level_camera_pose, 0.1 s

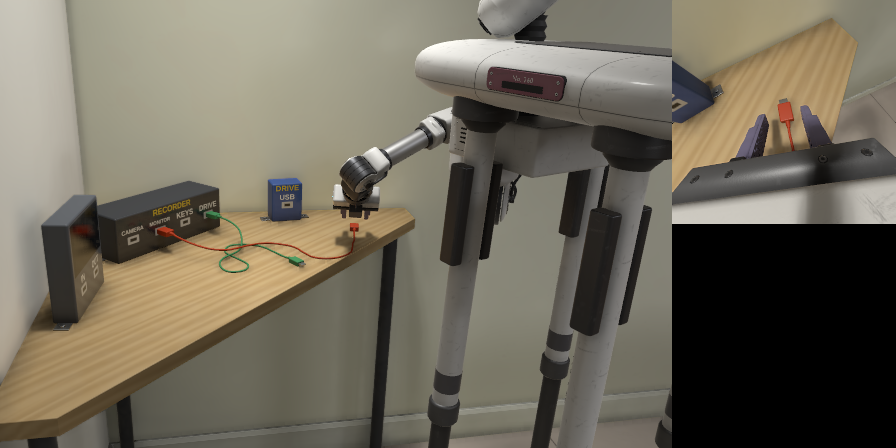R 70 504 1520, 3 67 74, 100 1 -4, 46. Base. Camera 559, 1 33 94, 100 -4 0
R517626630503567574600501496046 B500500500

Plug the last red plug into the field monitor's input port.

R518627631504567574600501495046
